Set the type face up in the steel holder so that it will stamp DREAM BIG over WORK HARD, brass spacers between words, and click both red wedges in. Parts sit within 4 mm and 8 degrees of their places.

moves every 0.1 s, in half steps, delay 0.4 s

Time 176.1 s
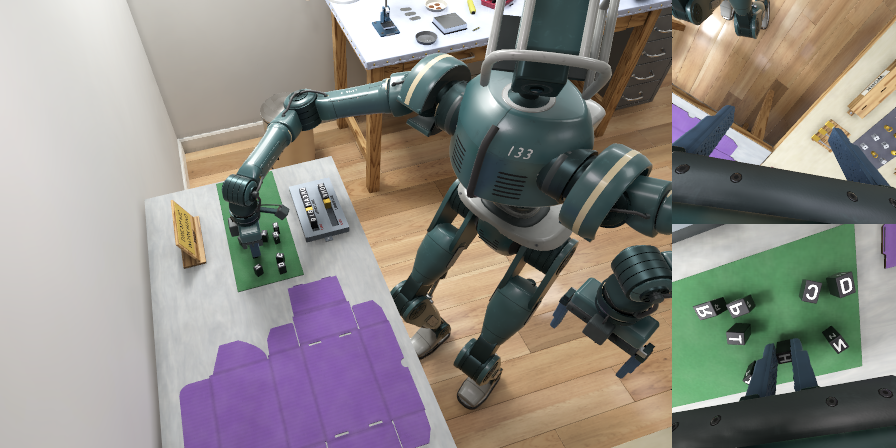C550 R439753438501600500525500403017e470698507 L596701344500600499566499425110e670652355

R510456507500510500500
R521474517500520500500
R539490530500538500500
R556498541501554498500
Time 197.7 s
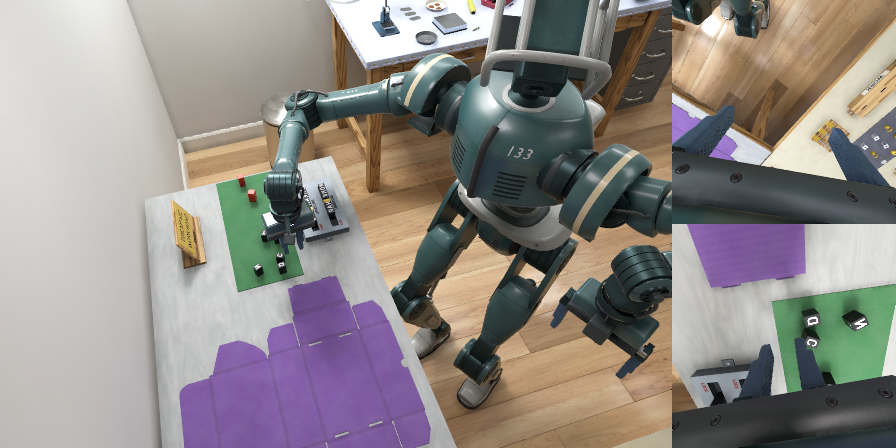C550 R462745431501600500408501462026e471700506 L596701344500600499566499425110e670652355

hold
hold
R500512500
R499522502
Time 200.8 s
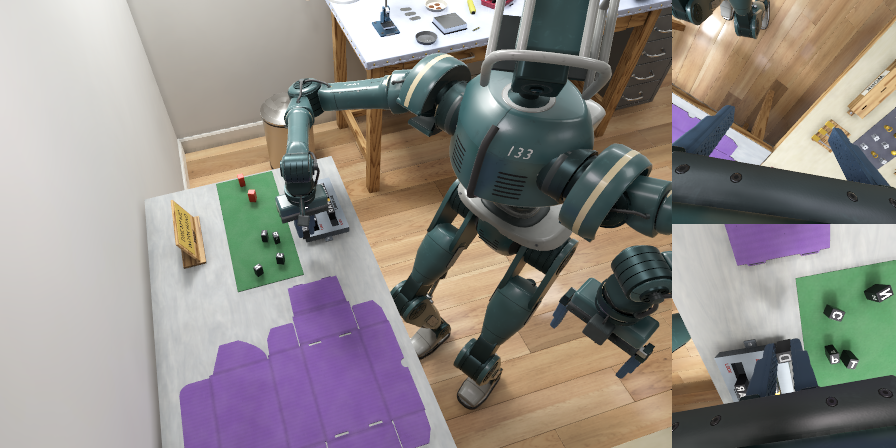C550 R473741444500600499406500466017e472697517 L596701344500600499566499425110e670652355

R521512526
R510530512
R503542504
R500530500
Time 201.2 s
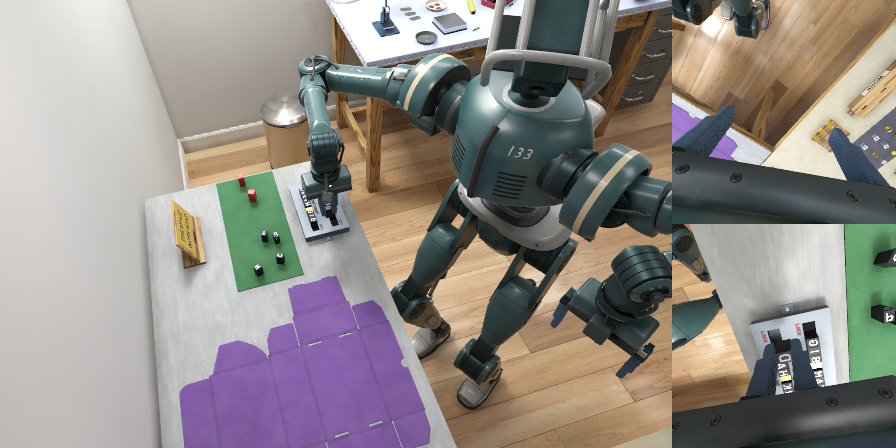C550 R486741460501600500404500471017e478692533 L596701344500600499566499425110e670652355

hold
R500500500
hold
hold
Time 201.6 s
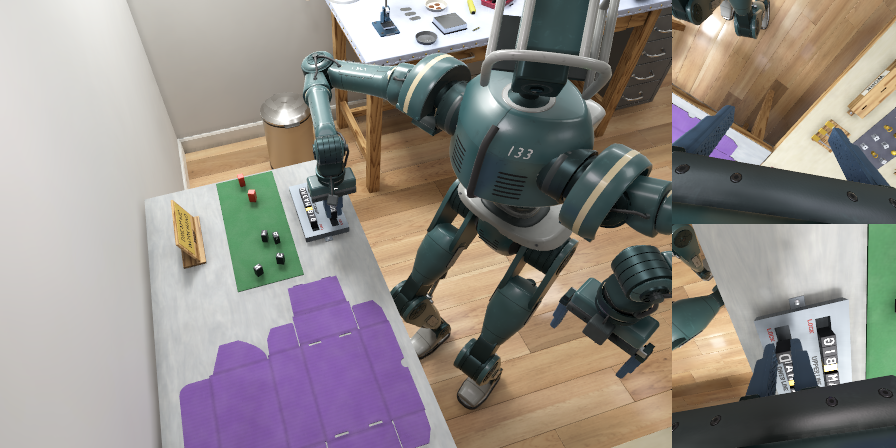C550 R488748462501600500404501471017e480691537 L596701344500600499566499425110e670652355

R497504501
R497506501
R499508502500502500500
R499510502
R499512502
R499510502
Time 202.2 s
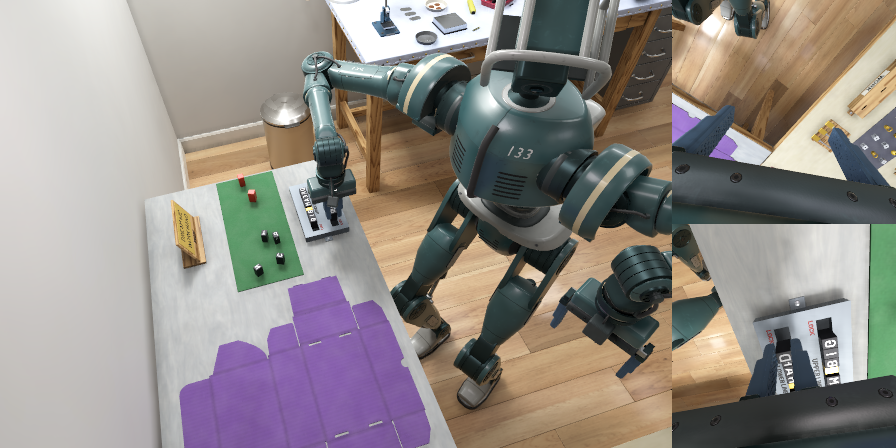C550 R487748462501600500404501471017e481692537 L596701344500600499566499425110e670652355

R499510502
R499510502
R499506502
hold
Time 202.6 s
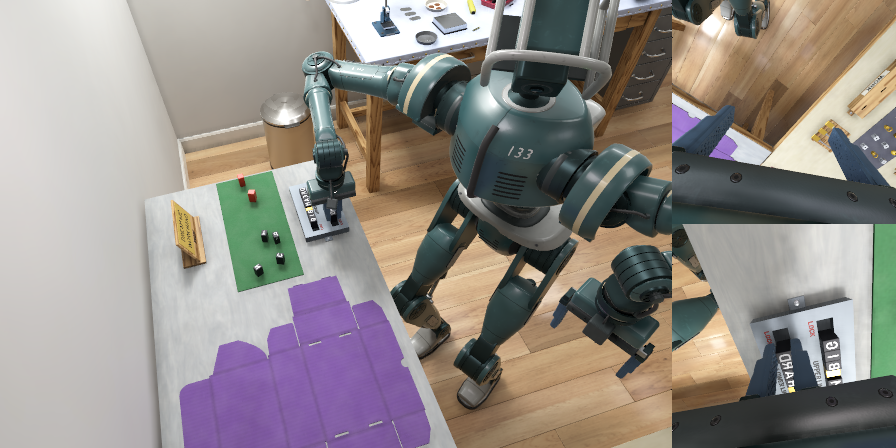C550 R487751462501600500404501472017e481692537 L596701344500600499566499425110e670652355

hold
R500502500500500500510
R500502500500500500509
hold
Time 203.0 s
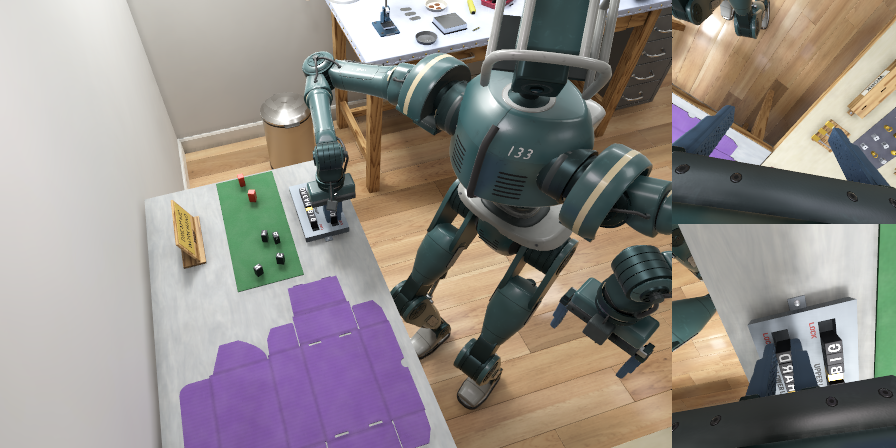C550 R487752463501600500404501472017e481692538 L596701344500600499566499425110e670652355

R500502500
hold
hold
R500476500
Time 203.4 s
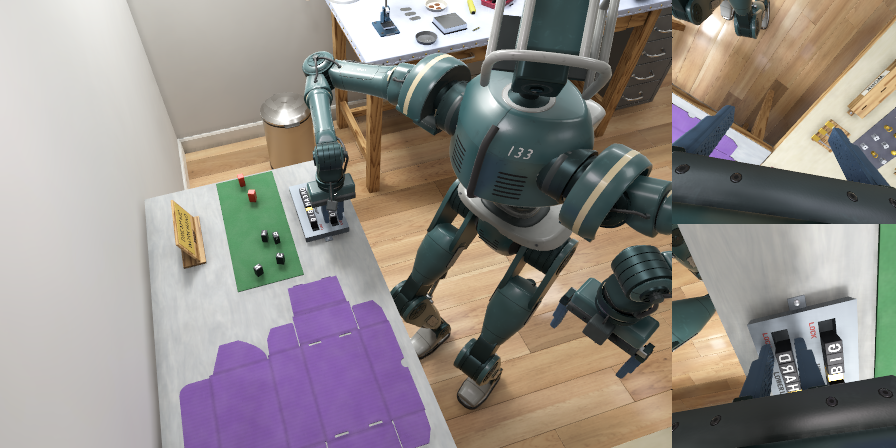C550 R487753463501600500404501472026e481692538 L596701344500600499566499425110e670652355

R499454502
R488462507500508500500
R475482514500516500500
R454494526500530500500
R432498538500544500500
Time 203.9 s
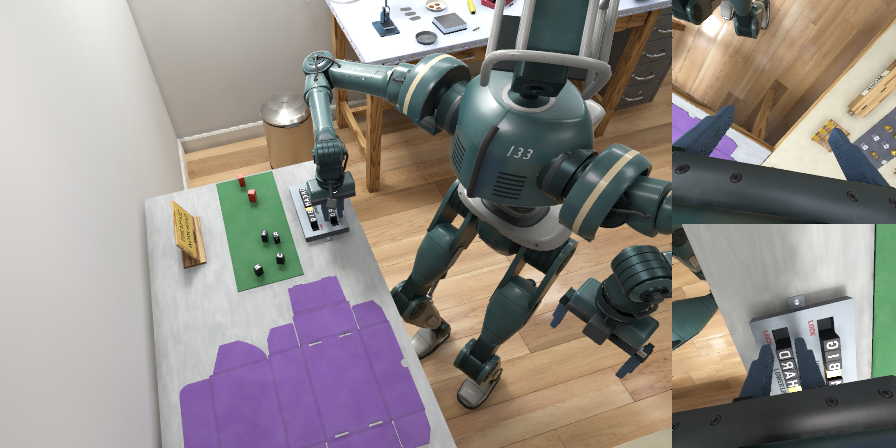C550 R487749463501600500404501472026e481692538 L596701344500600499566499425110e670652355

R414500549500556500500
R404500555500564500500
R400500558500566500500
R398500557499566502500
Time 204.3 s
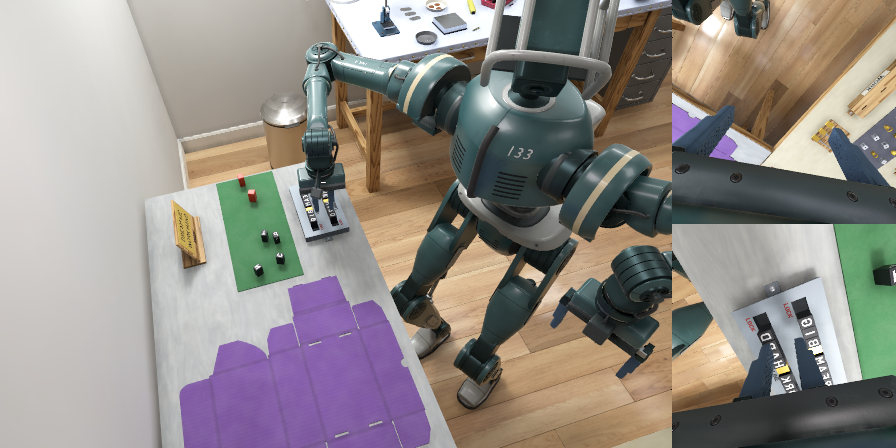C550 R479745467501600500401501489026e483688541 L596701344500600499566499425110e670652355

R397500559501566503500
R397500559502566501500
R398500557500566500500
R399500555500564500500
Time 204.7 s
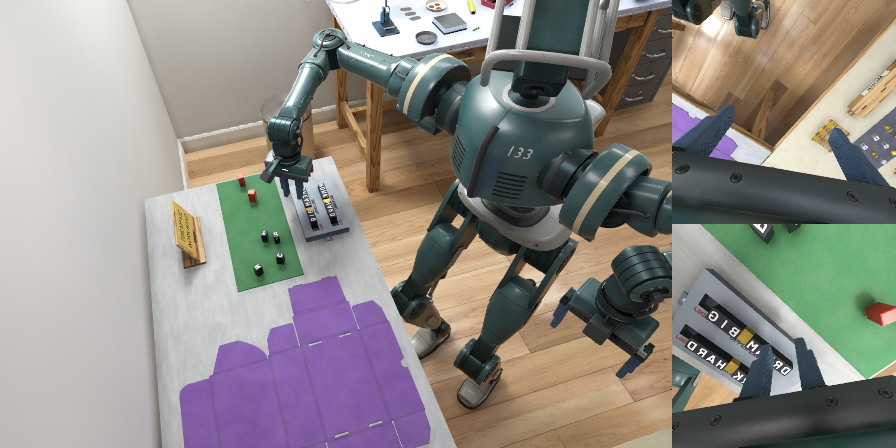C550 R458745479501600499407502536026e488682548 L596701344500600499566499425110e670652355

R414500549502558501500
R430500539502546501500
R451504527501532503500
R471510514501520503500e490502488
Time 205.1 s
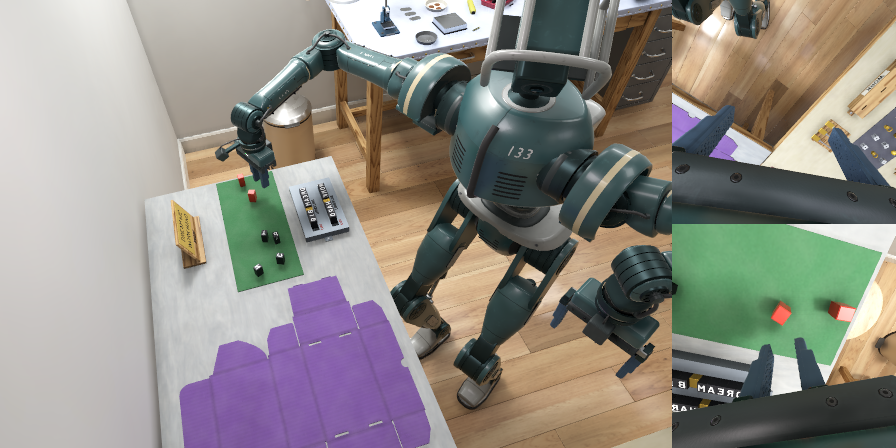C550 R436745492501600499436502577026e487682547 L596701344500600499566499425110e670652355

R486506506
R497502501500502500500
hold
R500500500
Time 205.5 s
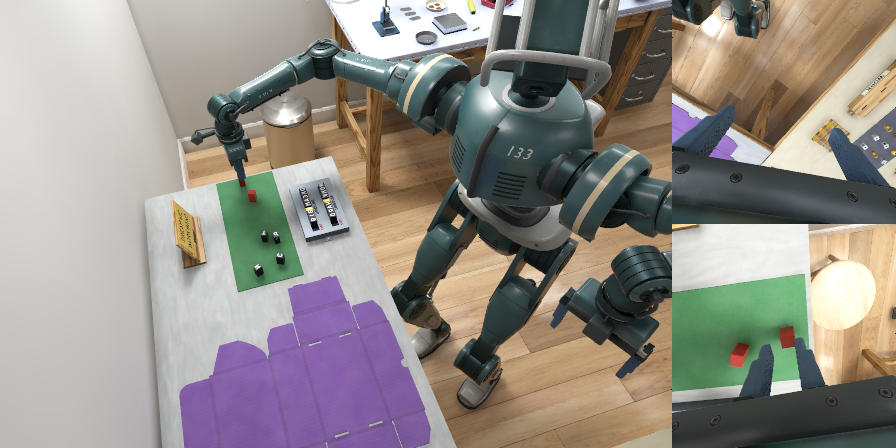C550 R422746499501600499463501593026e484686543 L596700344500600499566499425110e670652355

hold
R498504499500498500500
R499510497
R499524497
R500532500
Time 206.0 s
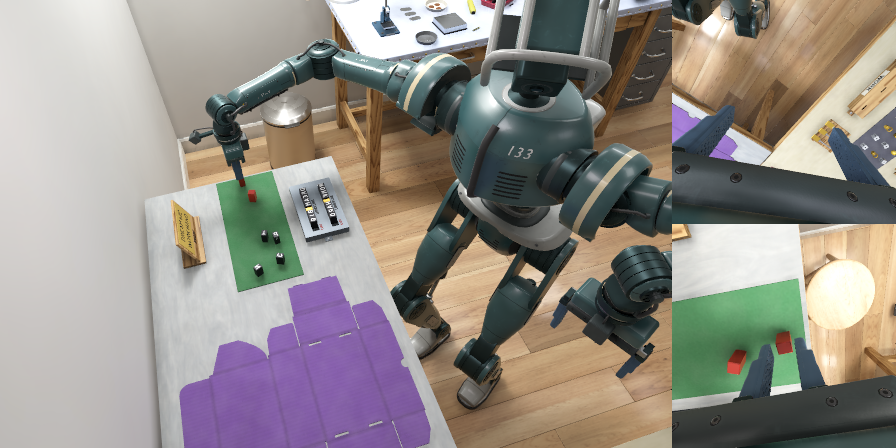C550 R421747500501600499466501594026e483686542 L596701344500600499566499425110e670652355

R500524500
hold
hold
hold
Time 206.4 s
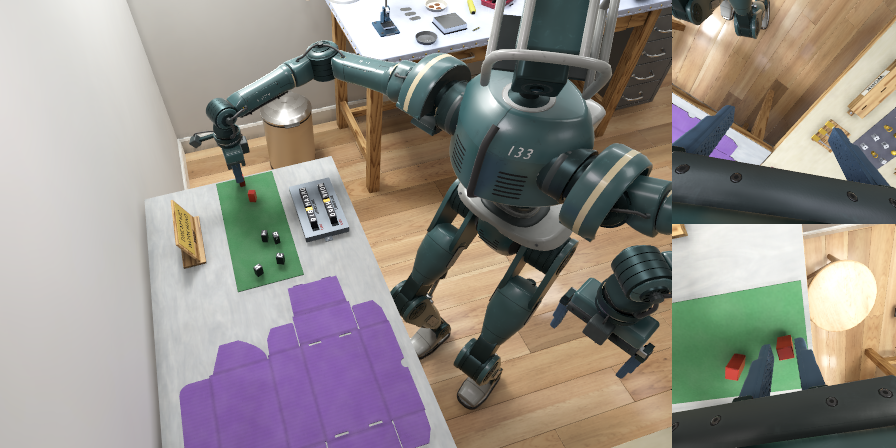C550 R421750500501600499465501594026e483686542 L596701344500600499566499425110e670652355

R499500502500500500483
hold
hold
hold
hold
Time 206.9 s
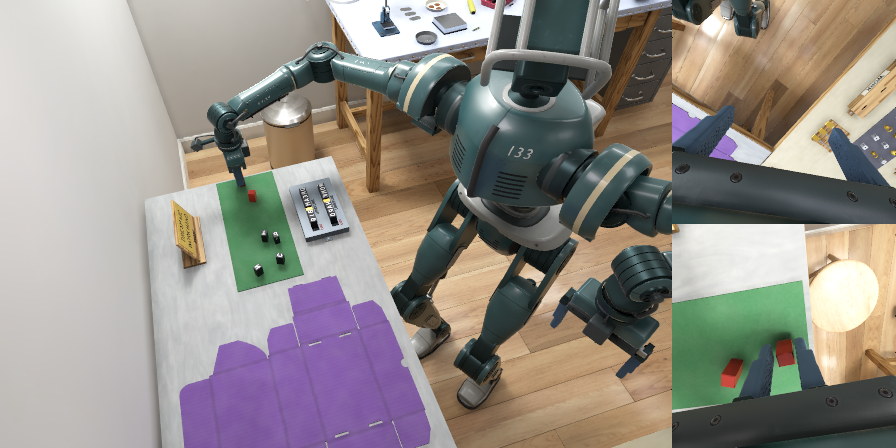C550 R421752500501600499465501594026e483687541 L596701344500600499566499425110e670652355

hold
R500484500
R500468500
R500454500
R504450497500498500500
R513460491500492500500
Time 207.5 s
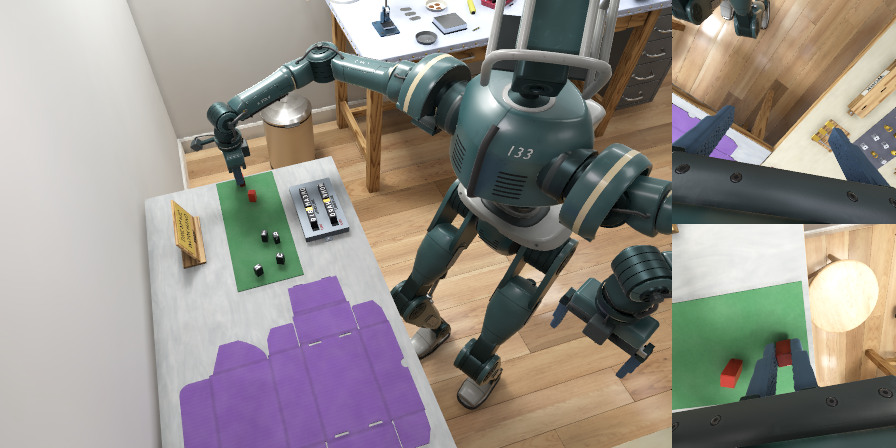C550 R421752500501600499465501594017e483687541 L596701344500600499566499425110e670652355

R526474484500484500500
R547488472500470500500
R568498458500456500500
R586502447500444500500
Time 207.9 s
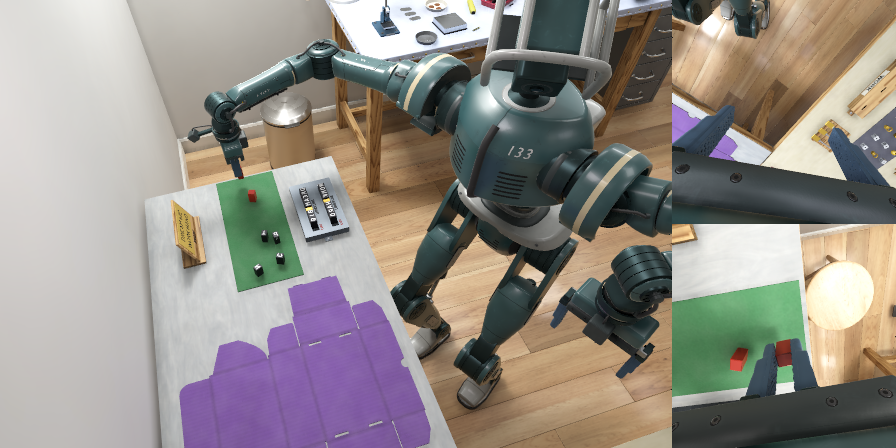C550 R421743500500600499464501593017e483685542 L596701344500600499566499425110e670652355

R599500439501438498500
R604500438501434498500
R605500436499434497500
R603500435499434497500
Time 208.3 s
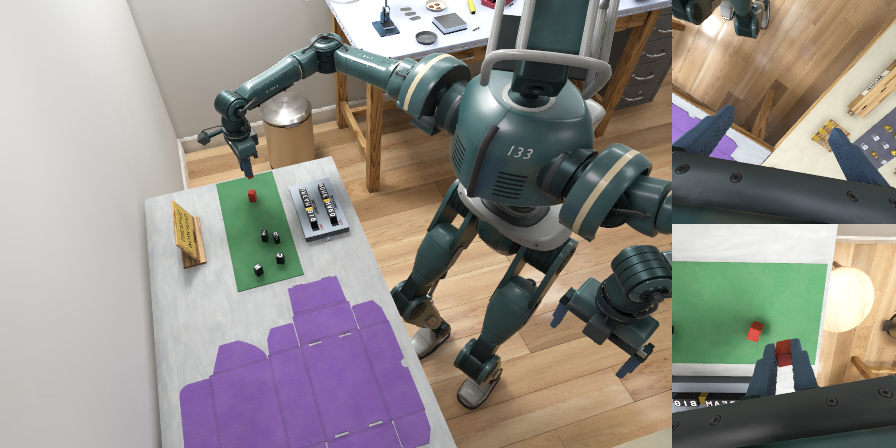C550 R431740493500600499444500583017e486682546 L596701344500600499566499425110e670652355

R604500433498432499500
R603502435500434500500
R602502437500436500500
R589500446501444498500e470528456
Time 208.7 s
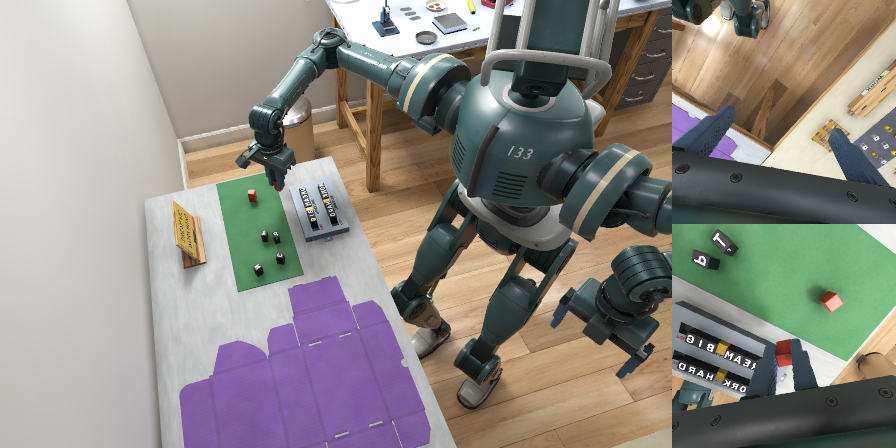C550 R453740480500600500412500547017e487681547 L596701344500600499566499425110e670652355

R573500456501452498500
R552504467498466499500
R529512481498480499500
R512528493
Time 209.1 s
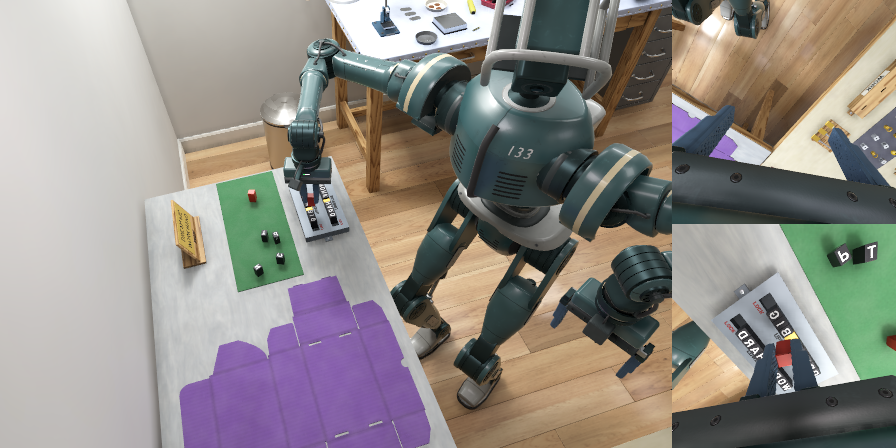C550 R476740466500600500400500498017e483687541 L596701344500600499566499425110e670652355

R504540497
R500528500
R500510500500500500500
hold
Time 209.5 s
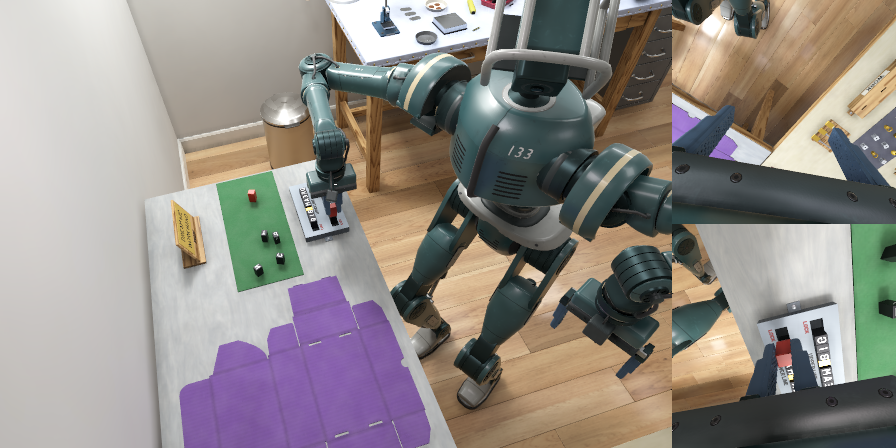C550 R488741459500600499404500472017e479691534 L596701344500600499566499425110e670652355

hold
hold
R498504499
R498510499
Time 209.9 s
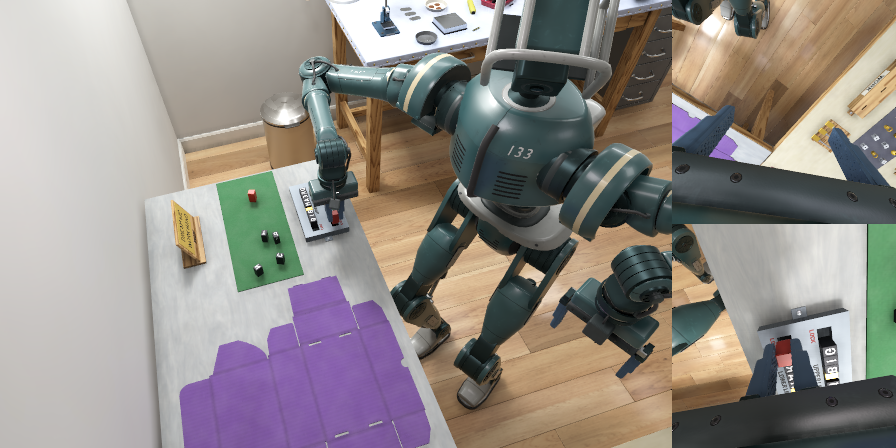C550 R489747459501600499404500471017e479693534 L596701344500600499566499425110e670652355

R500512500
R500512500
R501512498
R501512498
R500512500
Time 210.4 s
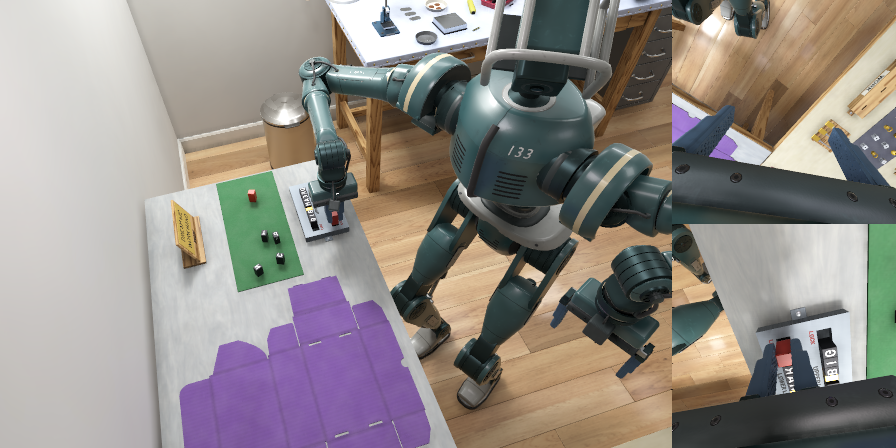C550 R488748459501600499404500471017e479693534 L596701344500600499566499425110e670652355

R500512500
R500512500
R500518500
R500522500
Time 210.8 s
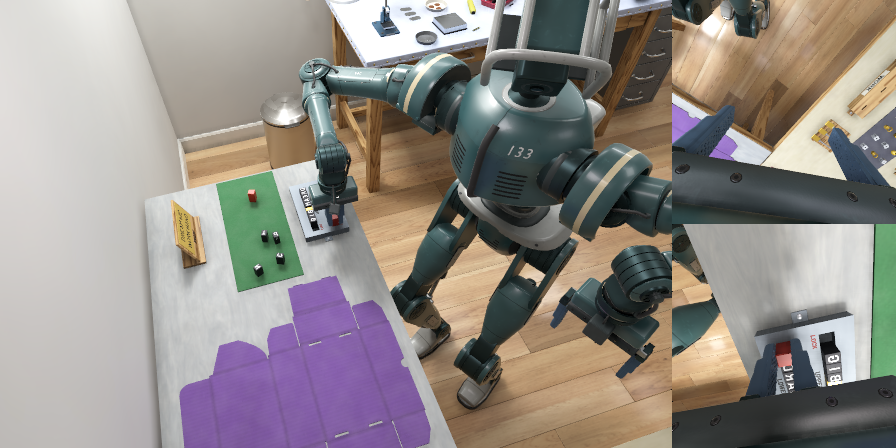C550 R488751458501600499404501471017e479694533 L596701344500600499566499425110e670652355

R500526500
R500528500
hold
R499530502
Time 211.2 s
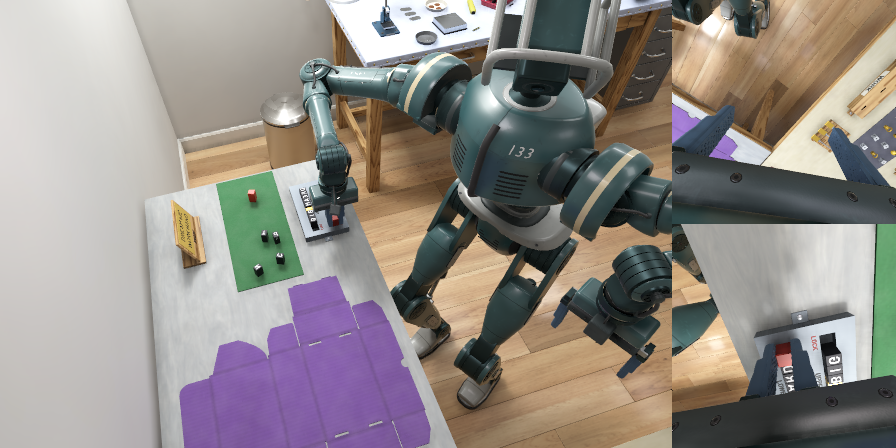C550 R489751458500600500404500471017e479695533 L596701344500600499566499425110e670652355

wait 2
R500520500
R500510500
R500504500
R500498500
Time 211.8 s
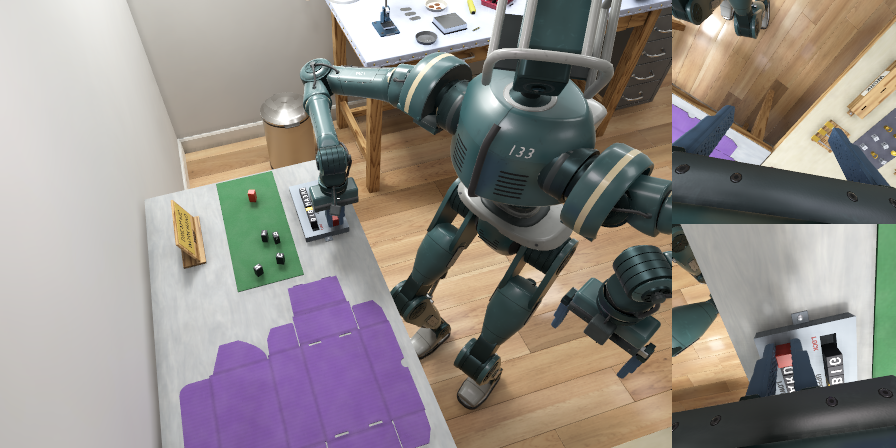C550 R489752458500600499404500471017e479695533 L596701344500600499566499425110e670652355

R500496500
hold
R500498500
R500500500
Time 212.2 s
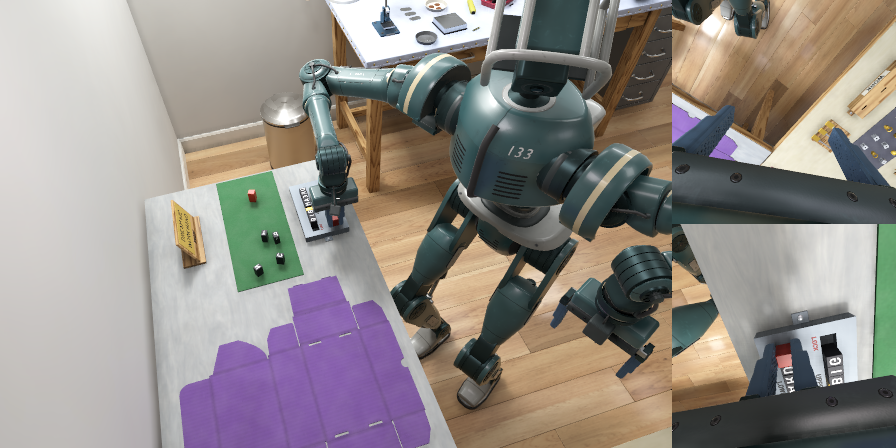C550 R489752458500600499404500471017e479695533 L596701344500600499566499425110e670652355

hold
hold
R500500500500500500510
R500500500500500500509
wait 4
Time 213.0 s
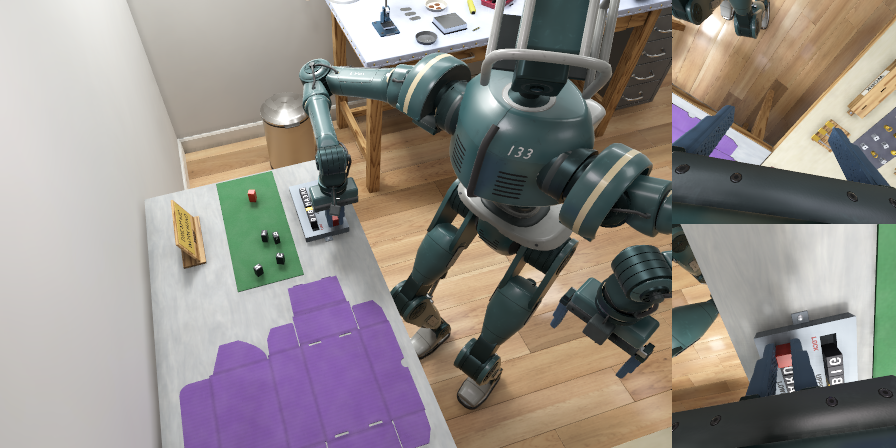C550 R489752458500600499404500471019e479695533 L596700344500600499566499425110e670652355

R500480500
R499462502
R488468505500502500500
R474484512500506500500
R451494523501510498500
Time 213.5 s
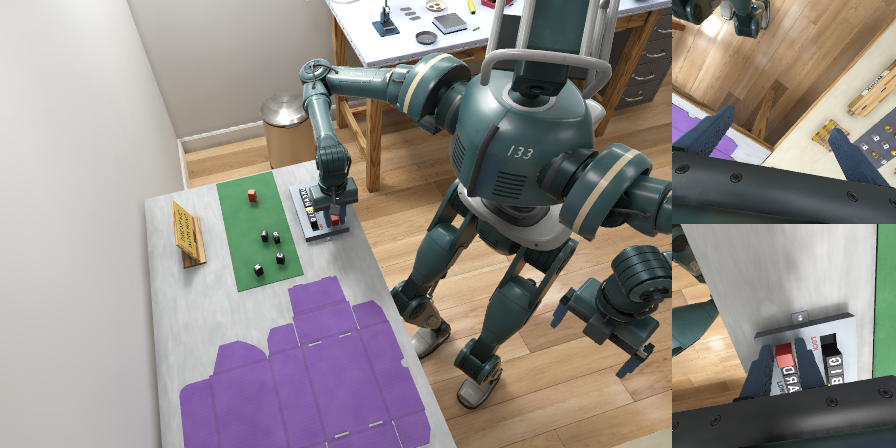C550 R489751458501600499404500471026e479695533 L596700344500600499566499425110e670652355

R429498532500512500500
R412500539500516500500
R399502546502518501500
R393500550502520501500
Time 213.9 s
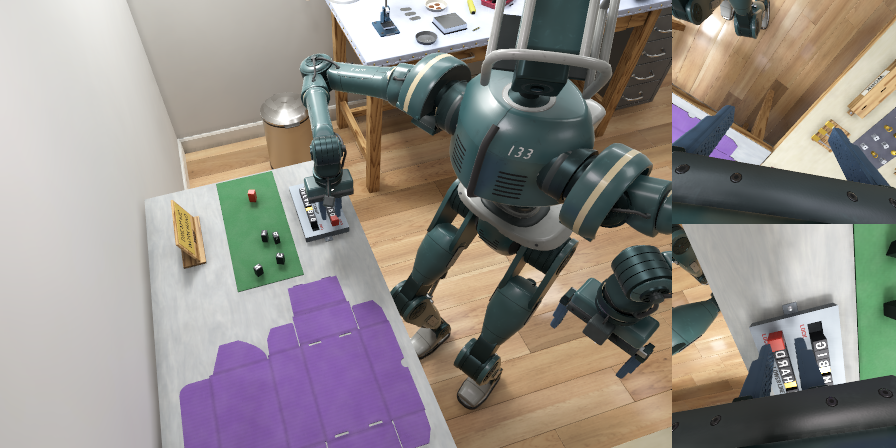C550 R485745460501600499403500474026e480692535 L596701344500600499566499425110e670652355

R393500550500520500500
R396500549500518500500
R397500547499518502500
R406500541499516502500
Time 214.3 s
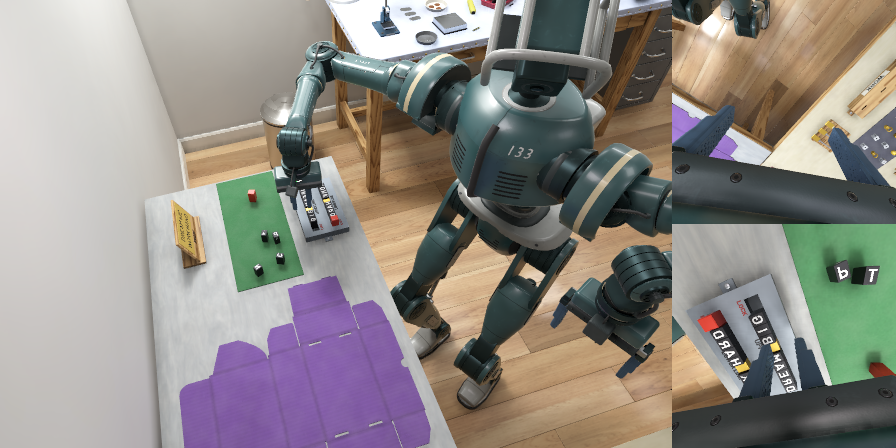C550 R464745469501600500401501486026e483687541 L596701344500600499566499425110e670652355

R426500533502514501500
R449504522502510501500
R470508512
R487508505499502502500
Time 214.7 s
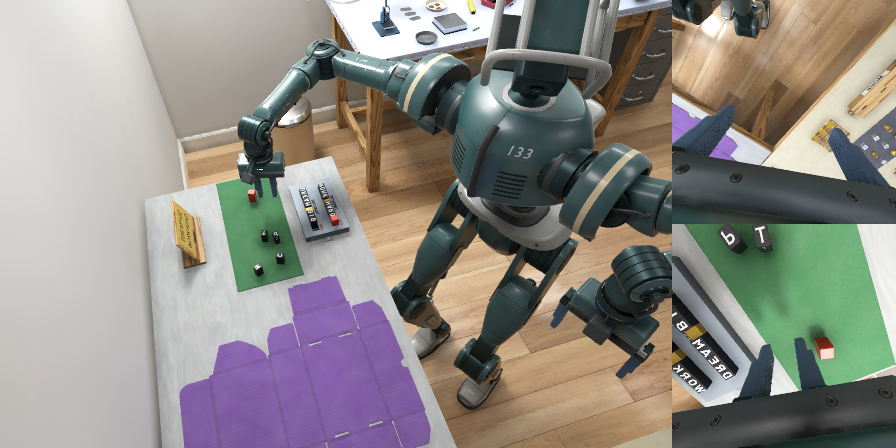C550 R441745480501600499400501501026e484686543 L596700344500600499566499425110e670652355

hold
hold
R500500500
hold
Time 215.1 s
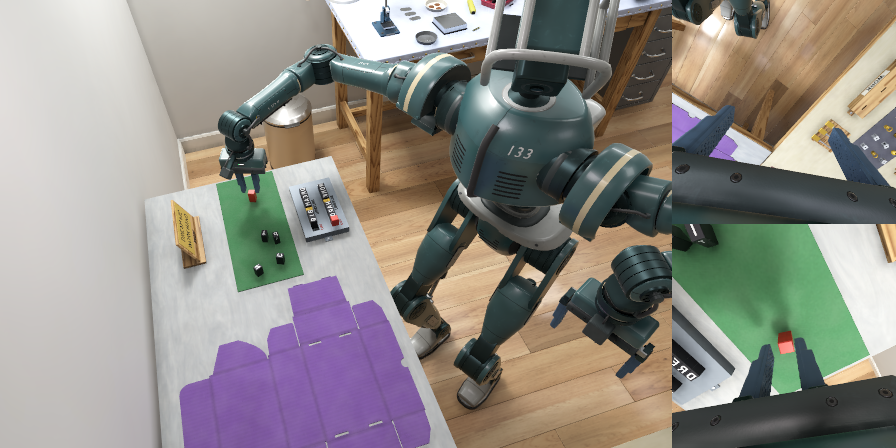C550 R431746484501600499400501507026e482688540 L596700344500600499566499425110e670652355

R500504500
R501510498
R501524498
R500534500
R499524502
hold
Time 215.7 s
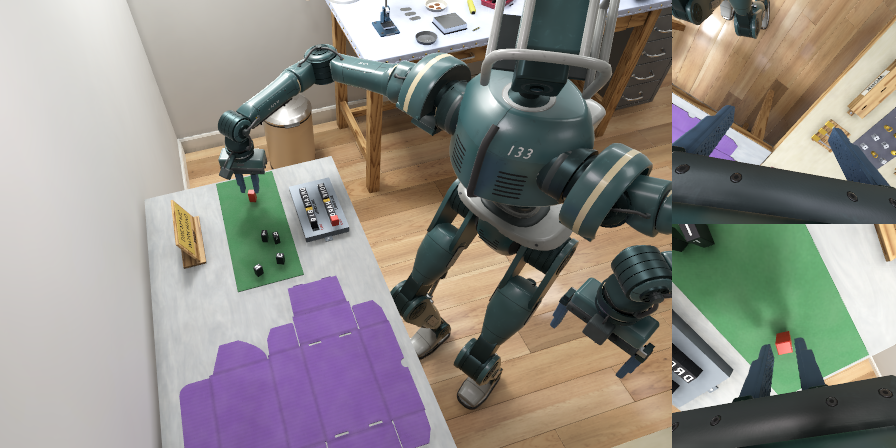C550 R431747484501600499400501507026e482688540 L596701344500600499566499425110e670652355

hold
hold
R500500500500500500483
hold
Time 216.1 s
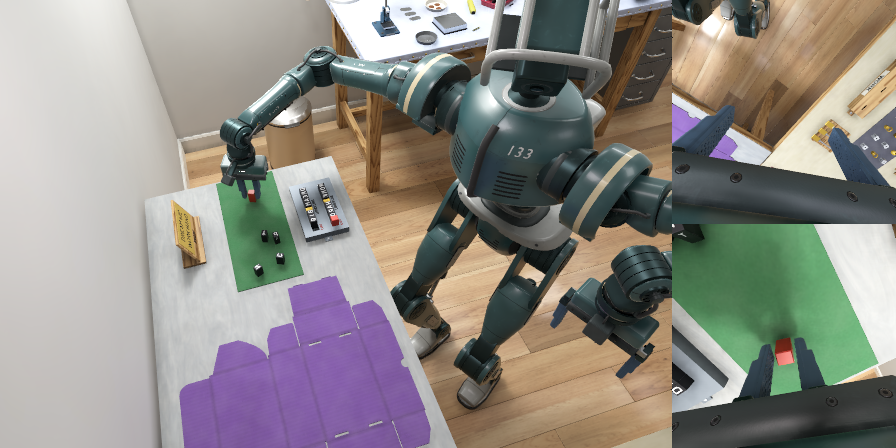C550 R431752484501600499400501507026e482689539 L596701344500600499566499425110e670652355

hold
hold
hold
hold
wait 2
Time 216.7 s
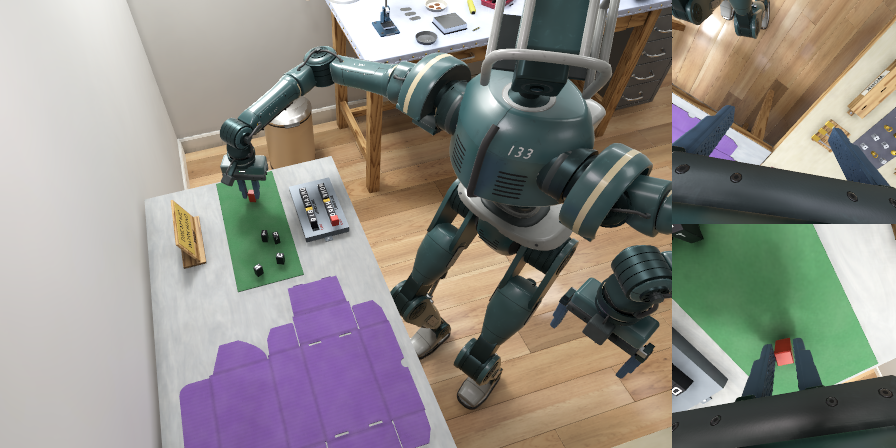C550 R431752484501600499400501507018e482689539 L596701344500600499566499425110e670652355

R500486500
R501470498
R501454498
R503448499
R512458493500498500500
R524474483500494500500
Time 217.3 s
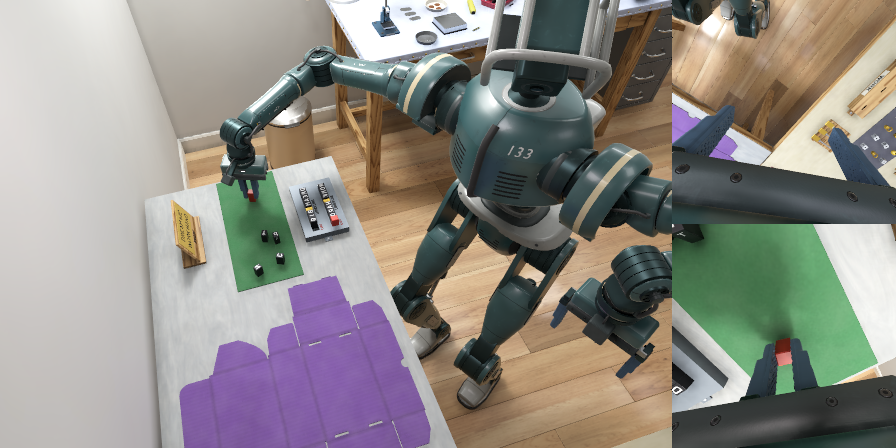C550 R431751484501600499400501507017e482689540 L596701344500600499566499425110e670652355

R547490468501488498500
R568498453500484500500
R588502443500480500500
R601502436501476498500e492502489
